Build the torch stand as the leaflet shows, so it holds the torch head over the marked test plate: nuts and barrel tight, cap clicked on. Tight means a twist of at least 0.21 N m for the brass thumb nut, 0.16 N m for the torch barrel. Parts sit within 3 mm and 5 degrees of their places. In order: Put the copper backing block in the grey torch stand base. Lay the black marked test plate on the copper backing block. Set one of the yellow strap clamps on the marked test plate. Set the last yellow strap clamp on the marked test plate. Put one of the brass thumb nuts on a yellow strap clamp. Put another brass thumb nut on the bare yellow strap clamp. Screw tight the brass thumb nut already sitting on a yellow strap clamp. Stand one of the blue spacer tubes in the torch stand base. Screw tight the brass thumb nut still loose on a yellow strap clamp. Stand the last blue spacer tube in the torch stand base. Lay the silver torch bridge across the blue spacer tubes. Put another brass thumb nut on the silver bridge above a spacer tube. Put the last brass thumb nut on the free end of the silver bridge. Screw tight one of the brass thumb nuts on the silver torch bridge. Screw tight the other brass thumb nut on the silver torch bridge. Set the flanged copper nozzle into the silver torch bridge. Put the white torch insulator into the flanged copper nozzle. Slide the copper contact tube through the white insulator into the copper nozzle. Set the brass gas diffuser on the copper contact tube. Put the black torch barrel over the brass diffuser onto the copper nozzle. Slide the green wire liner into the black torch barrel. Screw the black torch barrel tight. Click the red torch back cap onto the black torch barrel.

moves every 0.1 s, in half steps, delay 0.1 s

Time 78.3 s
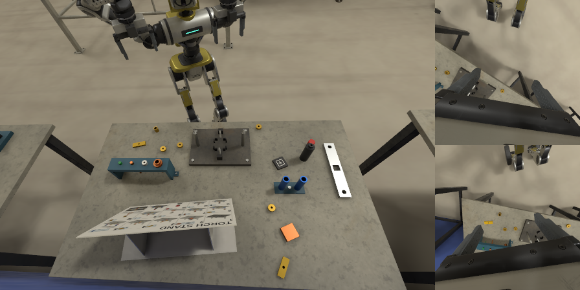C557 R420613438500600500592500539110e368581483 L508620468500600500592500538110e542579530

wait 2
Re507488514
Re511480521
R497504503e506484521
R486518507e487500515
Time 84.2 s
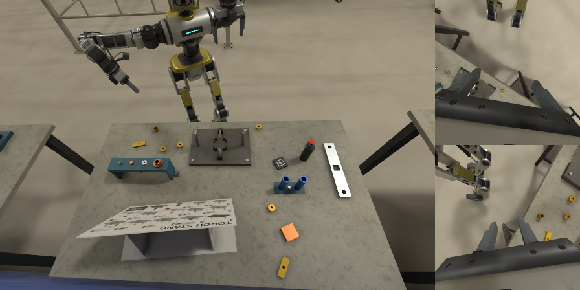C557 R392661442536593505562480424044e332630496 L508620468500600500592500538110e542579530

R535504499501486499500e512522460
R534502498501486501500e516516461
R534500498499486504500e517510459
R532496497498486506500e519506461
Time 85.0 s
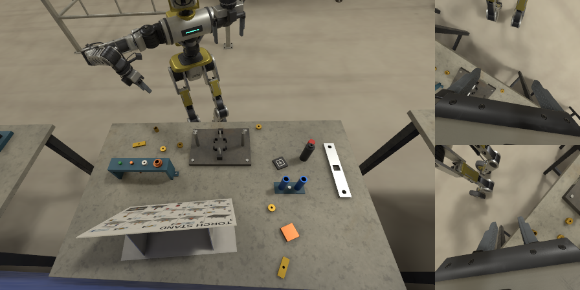C557 R406662442530594513576484437044e339635480 L508620468500600500592500538110e542579530

R517484496492490515500e520474475
R511486496492492515500e519474479
R507486495494494513500e517470483
R504484496494496513500e515474486
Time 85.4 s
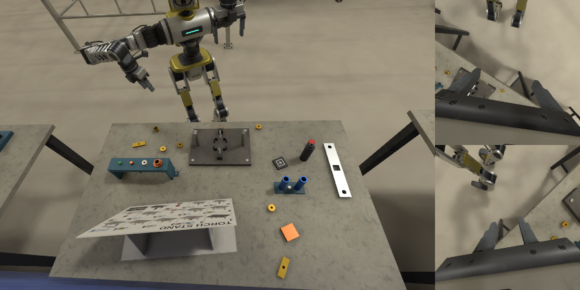C557 R410659441519598510582490444044e343630474 L508620468500600500592500539110e542579530

R501484496494498513500e512476489
R501486496492498512500e512474492
R498486496492498512500e510476495
R498488496494498510500e508478497
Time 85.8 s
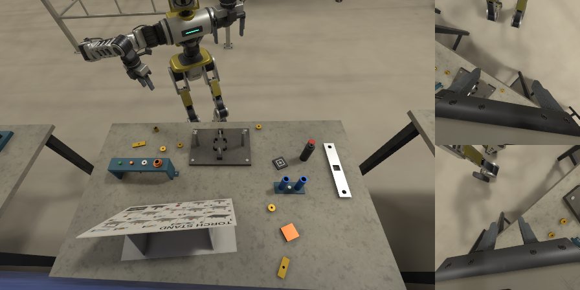C557 R410656440509599505584495446044e346624472 L508620468500600500592500538110e542579530

R497490497495500509500e507480498
R497490497496500507500e506484500
R497492497496500507500e504490498
R499494499e504492498
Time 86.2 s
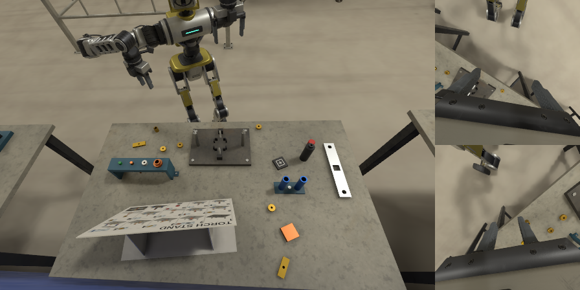C557 R410654439503600502585498447044e348620471 L508620468500600500592500538110e542579530

R499496499499500501500e501492501
hold
hold
hold
